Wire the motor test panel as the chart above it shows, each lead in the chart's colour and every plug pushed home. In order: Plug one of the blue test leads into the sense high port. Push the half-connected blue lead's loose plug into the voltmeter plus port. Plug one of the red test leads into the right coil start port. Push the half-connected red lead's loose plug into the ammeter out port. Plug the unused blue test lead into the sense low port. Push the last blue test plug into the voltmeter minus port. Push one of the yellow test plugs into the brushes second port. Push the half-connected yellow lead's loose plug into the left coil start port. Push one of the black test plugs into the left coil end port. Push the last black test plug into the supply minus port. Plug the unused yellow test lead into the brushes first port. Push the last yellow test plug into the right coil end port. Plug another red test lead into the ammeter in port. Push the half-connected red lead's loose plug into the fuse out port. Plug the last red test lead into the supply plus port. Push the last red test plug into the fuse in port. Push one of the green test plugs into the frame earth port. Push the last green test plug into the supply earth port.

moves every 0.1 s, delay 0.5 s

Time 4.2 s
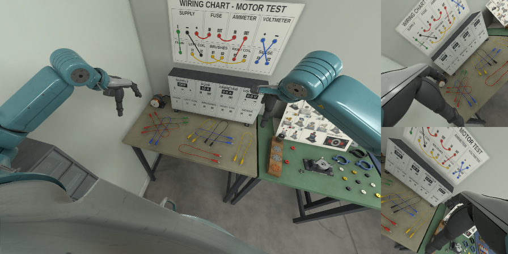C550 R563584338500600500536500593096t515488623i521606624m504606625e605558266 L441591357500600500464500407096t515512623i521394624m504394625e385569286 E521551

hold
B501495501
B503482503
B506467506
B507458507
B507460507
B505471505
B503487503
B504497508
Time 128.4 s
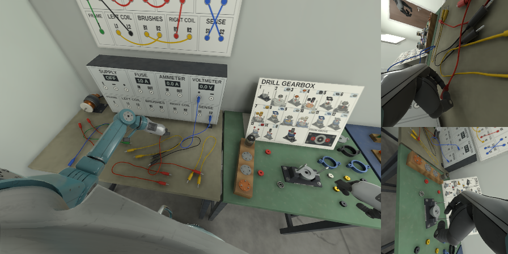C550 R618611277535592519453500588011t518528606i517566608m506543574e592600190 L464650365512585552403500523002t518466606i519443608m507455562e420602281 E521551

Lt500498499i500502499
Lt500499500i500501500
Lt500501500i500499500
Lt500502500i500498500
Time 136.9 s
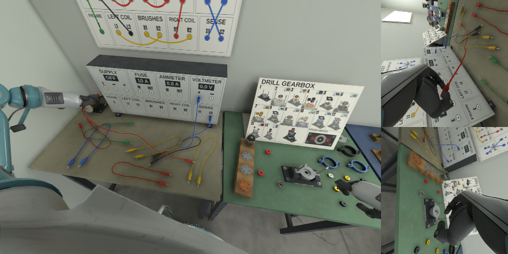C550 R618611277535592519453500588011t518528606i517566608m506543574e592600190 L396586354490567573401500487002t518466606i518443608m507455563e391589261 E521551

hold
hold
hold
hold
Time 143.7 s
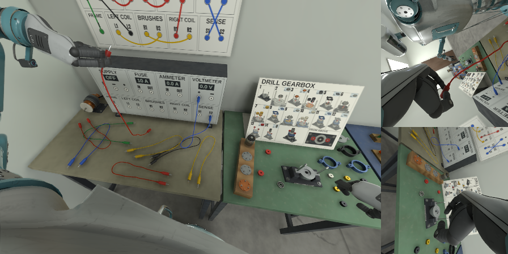C550 R618611277535592519453500588011t518528606i517566608m506543574e592599190 L451539340569541560434500575002t518466606i518443608m507455563e385567286 E521551

L511557500489486508500t501491496i502509495e502513477
L515555511490487507500t501490496i501510494e503508490
L519553522491489506500t501489495i501511493e505504504
L522550529492489505500
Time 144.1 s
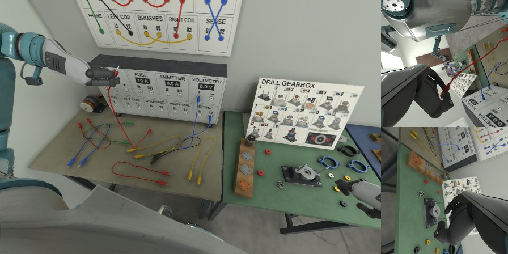C550 R618611277535592519453500588011t518528606i517566608m506543574e592599190 L452557336556554563425500566002t518466606i518443608m507455563e386577277 E521551

L523549533492489504500
L523549534492489503500
L523549534492489503500e527517523
L523550534492489503500
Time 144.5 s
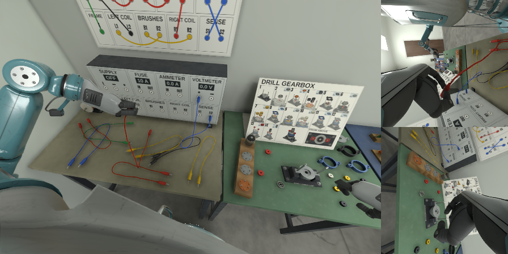C550 R618611277535592519453500588011t518528606i517566608m506543574e592599190 L456582338536569563413500550002t519466607i519443608m507455563e388582272 E521551

L523550533493490502500
L522550532493490502500
L519546530494492502500
L516539529496494501500
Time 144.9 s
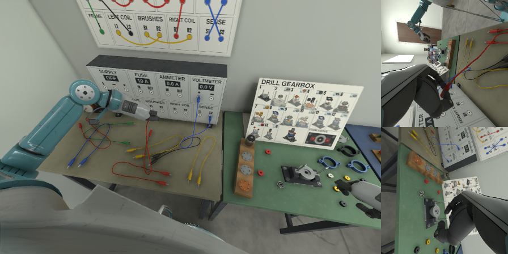C550 R618611277535592519453500588011t518528606i517566608m506543574e592600190 L466603351522578558406500535001t519465607i520443608m507455563e396586281 E521551

L511526530498496501500
L507514529499497501500
L505505524
L503502515
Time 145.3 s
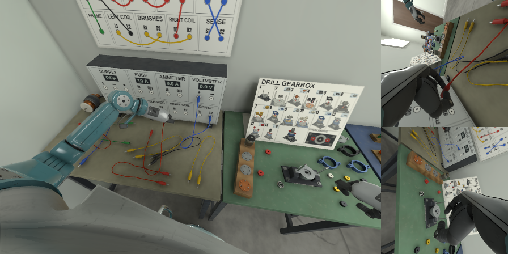C550 R618611277535592519453500588011t518528606i517566608m506543574e592599190 L474625364512585551402500521001t519465607i520443608m507455563e411593289 E521551

L501500507t501491496i501509494
L500499502t500495497i500506496
L500499501t500496498i500505497
hold
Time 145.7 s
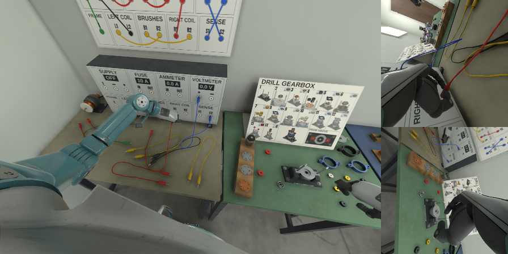C550 R618611277535592519453500588011t518528606i517566608m506543574e592599190 L479635376508587549401500516001t519465607i520443608m507455563e421592297 E521551

hold
hold
hold
L500501501500501499500
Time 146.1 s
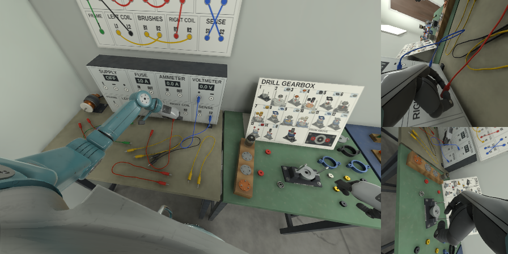C550 R618611277535592519453500588011t518528606i517566608m506543574e592600190 L479635379508587549401500516002t519466606i518443608m507455563e422592298 E521551

L499502502500503499500
L499503503500505500500
L500503504500505500500
L501502504
L501500505500501500500
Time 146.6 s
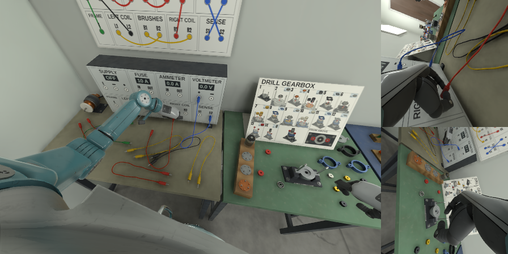C550 R618611277535592519453500588011t518528606i517566608m506543574e592600190 L479635379508587549401500516002t519466606i518443608m507455563e422592299 E521551

L501500505
L501500506
L501499505
L500497504
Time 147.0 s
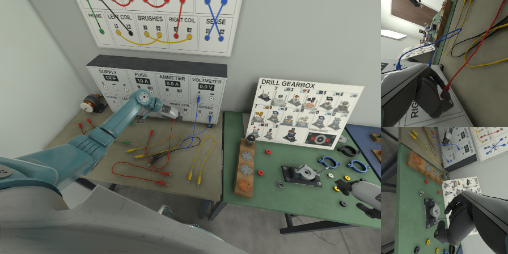C550 R618611277535592519453500588011t518528606i517566608m506543574e592600190 L479636381511587549402501522002t519466606i518443608m507455563e424591301 E521551

L500496504
Lt500494498i501506497
Lt500493497i501507496
Lt500492496i502508495
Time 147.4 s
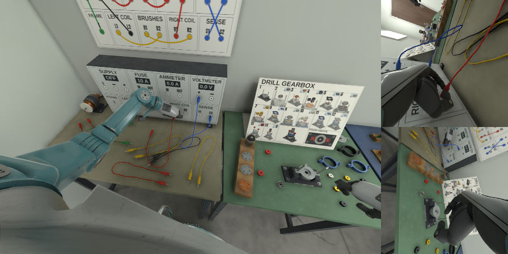C550 R618611277535592519453500588011t518528606i517566608m506543574e592600190 L480636383512587549403500522002t519466606i518443608m507455563e425590303 E521551

Lt500490496i502509495
L500500502t501484492i503514491m500500501
L500500504500502500500t502476485i504521484
L501499506500503500500t502474482i505523481
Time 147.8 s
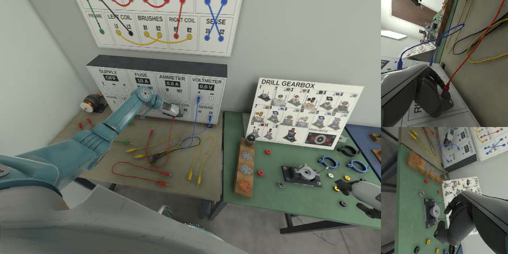C550 R618611277535592519453500588011t518528606i517566608m506543574e592600190 L480635384511587548403500523002t519466607i518443608m507455563e426589303 E521551

L501499507500503500500t502474482i505524481
L501499508500503500500
L500499509500503500500m500500499
L500499510500502500500
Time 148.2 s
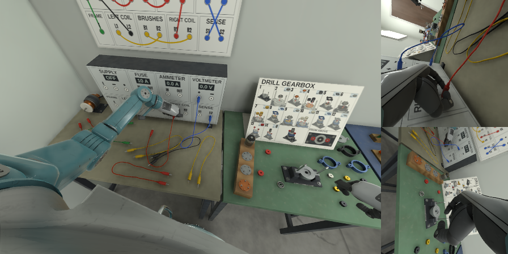C550 R618611277535592519453500588011t518528606i517566608m506543574e592600190 L480635384512587548403500524001t519465607i519443608m507455563e426589304 E521551

L500500510500502500500
L500499512501502500500
L500499514501502500500
L501499515501502500500
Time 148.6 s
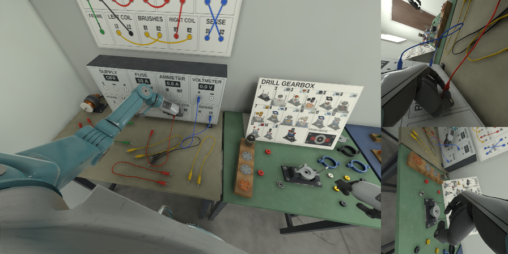C550 R618611277535592519453500588011t518528606i517566608m506543574e592600190 L480635386514587547404500528001t521465607i519443607m507455563e429587307 E521551

hold
L500499512502499499500
hold
hold
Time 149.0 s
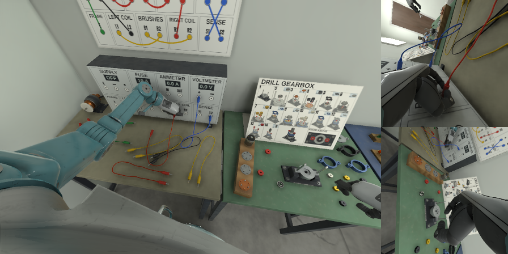C550 R618611277535592519453500588011t518528606i517566608m506543574e592600191 L480636387516588546405500533000t523464606i519443607m507455563e431585310 E521551

L500502502499500500500
hold
hold
hold
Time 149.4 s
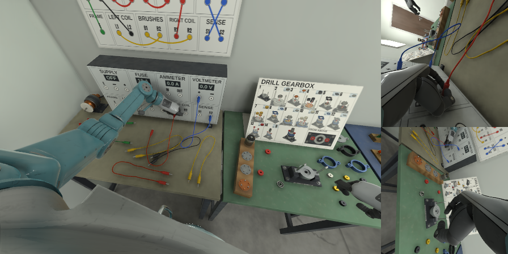C550 R618611277535592519453500588011t518528606i517566608m506543574e592600191 L480636388517587546406501534000t524463605i519443607m507455563e432584311 E521551

L500500500500500500500
hold
hold
hold
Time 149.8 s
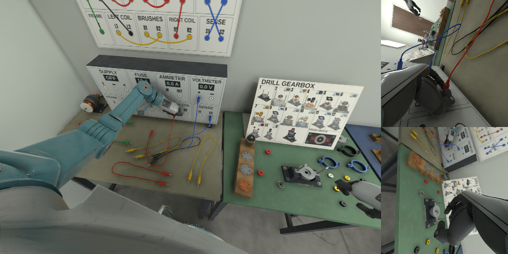C550 R618611277535592519453500588011t518528606i517566608m506543574e592600190 L480636387517588545406501534000t524463605i519443607m507455563e431584310 E521551

L500500502t499481488i504519487
L501500507501499500500t499493496i501507496
L501499512502498500500t500501500i500500501
L501498512t499502500i500499500
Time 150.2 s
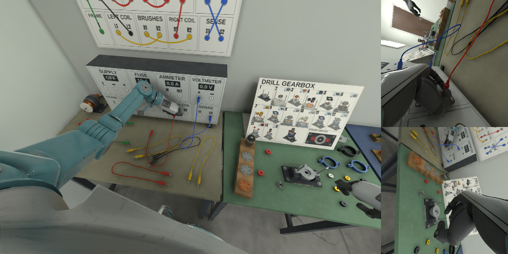C550 R618611277535592519453500588011t518528606i517566608m506543574e592600190 L480635386517588545406501535000t523463606i519443608m507455563e431584309 E521551

Lt499502500i500499500
Lt499503500i500498499
Lt498506501i500494500m500500502
Lt495509503i499493500m500500505
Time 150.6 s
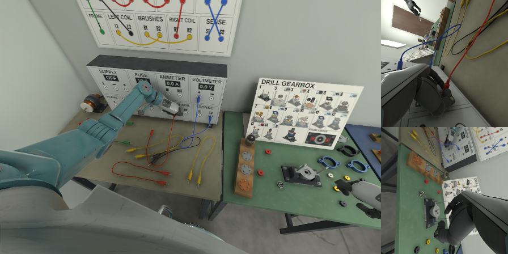C550 R618611277535592519453500588011t518528606i517566608m506543574e592600191 L480635389517587546406500534000t525464605i518442608m507455563e432584311 E521551

Lt494510503i499495500m500503508
Lt490509502i499499500m500501510
Lt488508501m500500508
Lt489507501m500499508
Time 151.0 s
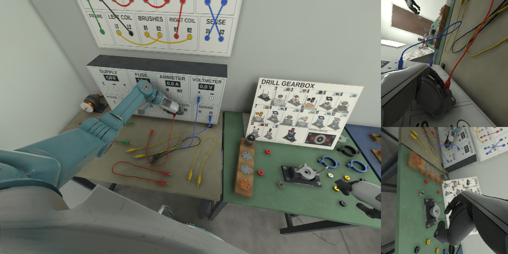C550 R618611277535592519453500588011t518528606i517566608m506543574e592600191 L480635389517587547406500534004t525466605i518438608m506455562e432584311 E521551

Lt487507501m500498508
L498499509t487506500m499498508
L498498509t486506499
L498495507
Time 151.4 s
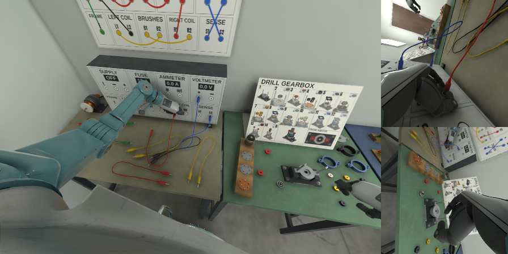C550 R618611277535592519453500588011t518528606i517566608m506543574e592600191 L481635388516587547405500532011t523471606i517434608m506457571e431584311 E521551

L497492503t486507500m500499504
L495487491501502500500m500498501
L493484476502502500500t487505500m500500496
L490485460502501500500m500501494
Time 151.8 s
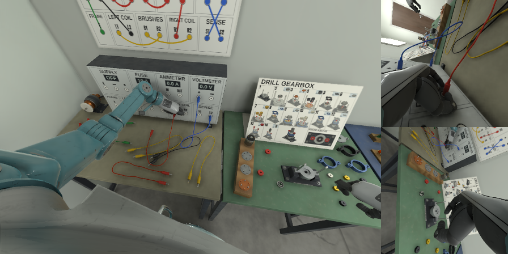C550 R618611277535592519453500588011t518528606i517566608m506543574e592600191 L481635388516587547405501532011t521471605i517434608m506456578e431585310 E521551

L485488452502499499500t504496500
L474495459502496499500t509495500
L462504471501493499500t509495500
L452513484500491500500t505497501
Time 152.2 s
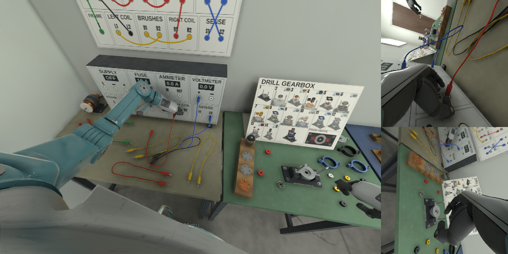C550 R618611277535592519453500588011t518528606i517566608m506543574e592599190 L479631383516586549405500532018t509477605i517434608m506455579e424588304 E521551

L448520492500489500500
L456525499500490500500
L469527502500493500500
L484524504
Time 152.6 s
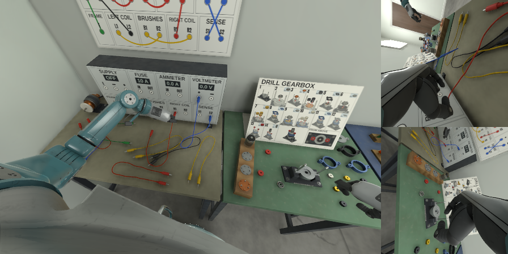C550 R618611277535592519453500588011t518528606i517566608m506543574e592599190 L468629366514584552403500526013t515473605i517434608m506456575e407591288 E521551

L495518504
L500509503
hold
L500500500
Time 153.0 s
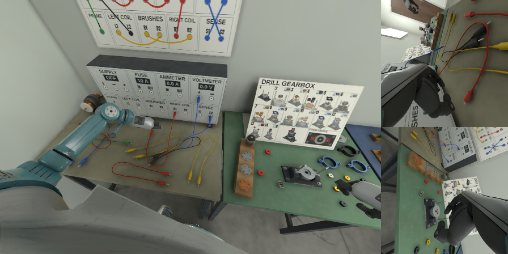C550 R618611277535592519453500588011t518528606i517566608m506543574e592600190 L450638365507584554401500513011t517472606i517434608m506456575e400591279 E521551

hold
hold
hold
hold
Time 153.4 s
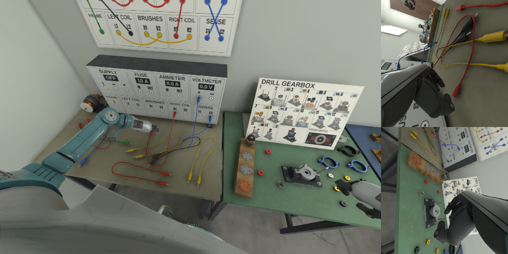C550 R618611277535592519453500588011t518528606i517566608m506543574e592600190 L448643366507584554401500512011t517472606i517434608m506456575e401592279 E521551

L501509500499500500500
L502517499498500500500
L502518500
L501515502
L501512503
L501508503
L500505502
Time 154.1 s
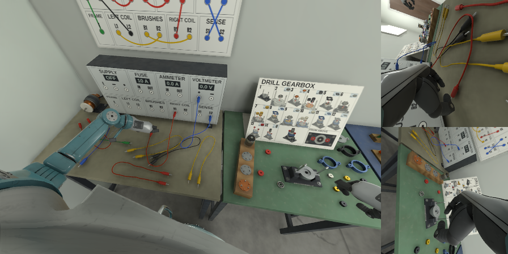C550 R618611277535592519453500588011t518528606i517566608m506543574e592600190 L449647366507585552401500512011t517472606i517434608m506456575e403593279 E521551

L500504500
hold
hold
Lt501497500i501505500
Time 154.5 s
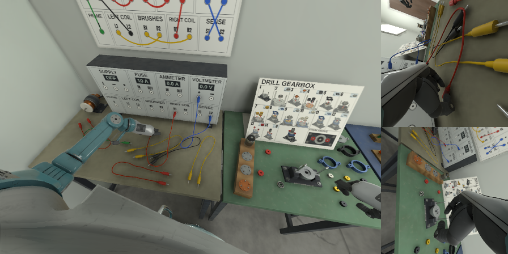C550 R618611277535592519453500588011t518528606i517566608m506543574e592600190 L449652367507585552401500512011t517472606i517434608m506456575e406594281 E521551

hold
Lt501497500
Lt500497500i500504500
Li500504500
Lt500497500i500504500
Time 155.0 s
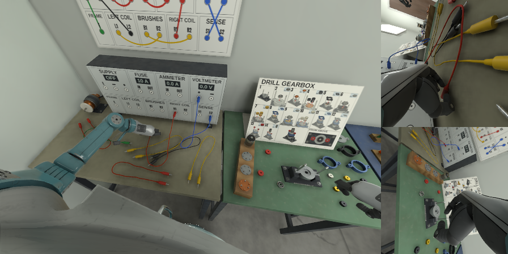C550 R618611277535592519453500588011t518528606i517566608m506543574e592600190 L449652367507585552401501512010t517471606i518435607m506456575e406594281 E521551

Lt500497500i500504500
Lt501499499i501502499m500500499
Lt501495497i501506497m500500497
Lt502491495i502509495m500500497
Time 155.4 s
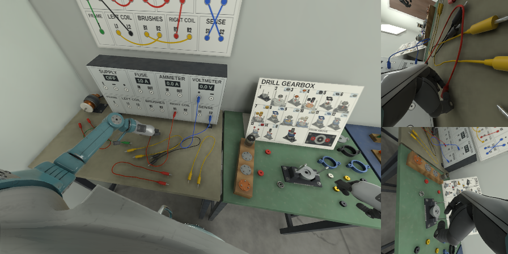C550 R618611277535592519453500588011t518528606i517566608m506543574e592600190 L449652367507585552401501512003t517467606i518441607m506457575e406595281 E521551

L499500500m500500497
L499497500t501490496i502510496m500500497
L500490499m500500497
L500480497t500493497i500507497m500500497
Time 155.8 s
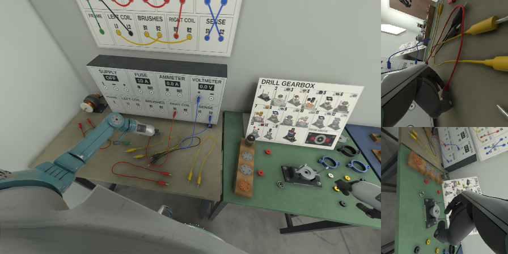C550 R618611277535592519453500588011t518528606i517566608m506543574e592600190 L449652367507585552401500512002t518466606i519442607m506457573e406594281 E521551

L502471496t500496498i499504498m500500497
L508463496m500500497
L519460497499501500500m500500497
L530459500m500500497
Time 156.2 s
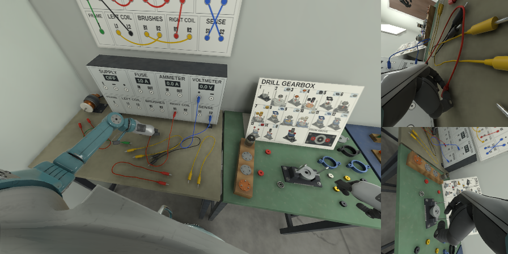C550 R618611277535592519453500588011t518528606i517566608m506543574e592599190 L449650367507585552401500512001t518466606i520443608m506456569e405594281 E521551

L538460502499501500500e510499518
L542460503499501500500m500499498e517500522
L543461504498501500500
L543461505498502500500
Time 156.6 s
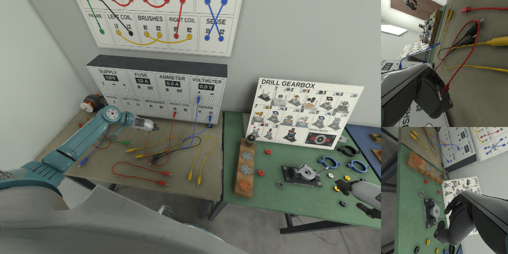C550 R618611277535592519453500588011t518528606i517566608m506543574e592600190 L453636365507585552401500512002t517466606i518443608m506456565e401590281 E521551

L540465507
L534471511
L525480516
L515490521499501499500
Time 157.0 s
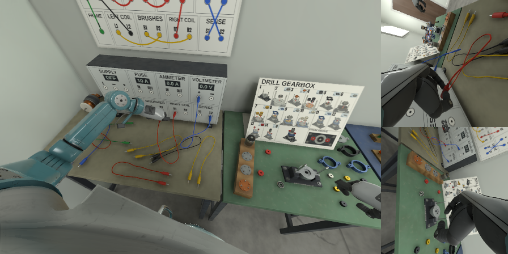C550 R618611277535592519453500588011t518528606i517566608m506543574e592600190 L470619366507586550401500514002t517466606i518443608m506456563e406590290 E521551

L508498521
L504501516
L502500510i501504497
hold
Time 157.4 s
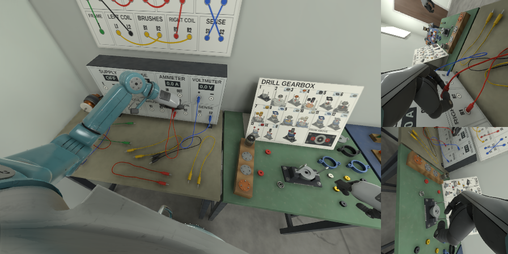C550 R618611277535592519453500588011t518528606i517566608m506543574e592600190 L484607371507587549401500515002t517466606i518443608m506455563e417587301 E521551

hold
hold
hold
hold
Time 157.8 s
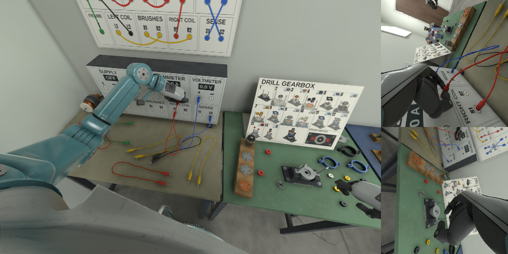C550 R618611277535592519453500588011t518528606i517566608m506543574e592600190 L487606378508587548401501516002t517466606i518443608m506455563e422585306 E521551

hold
hold
hold
hold
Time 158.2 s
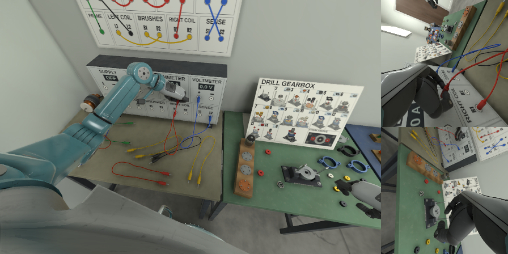C550 R618611277535592519453500588011t518528606i517566608m506543574e592600190 L487606378508587548401501516002t518466606i519442607m506455563e422585306 E521551

hold
hold
hold
hold
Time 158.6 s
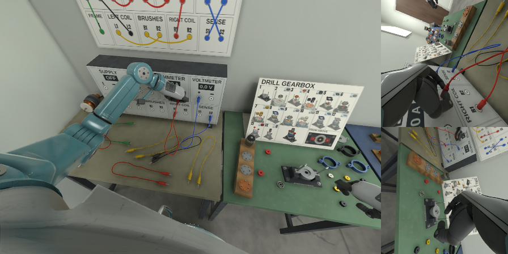C550 R618611277535592519453500588011t518528606i517566608m506543574e592600190 L487606378508587548401501516002t518466606i519442607m506455563e422585306 E521551

hold
hold
L500501501500500501500
L500501502499500501500
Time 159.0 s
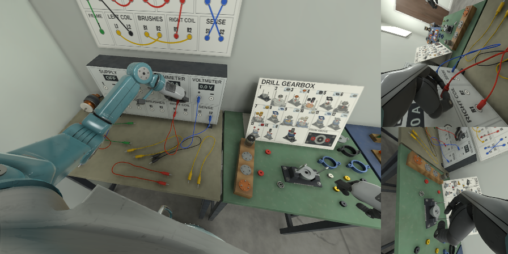C550 R618611277535592519453500588011t518528606i517566608m506543574e592600190 L487606378508587548401501516002t518466606i519442607m506455563e422585306 E521551

L500501503498501501500
L500501504498501501500
L501501504498501501500
L501500505
L501500505
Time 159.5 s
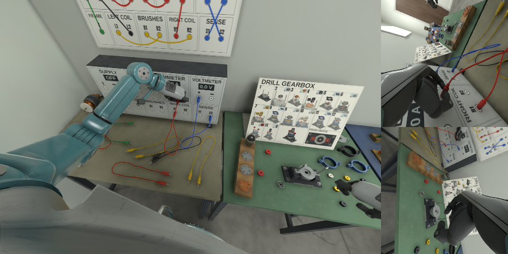C550 R618611277535592519453500588011t518528606i517566608m506543574e592600190 L487606378508587548401500516002t518466606i519442607m506455563e422584307 E521551

L501500506
L501500505
Li501505498
L500500502t500495498i501506497
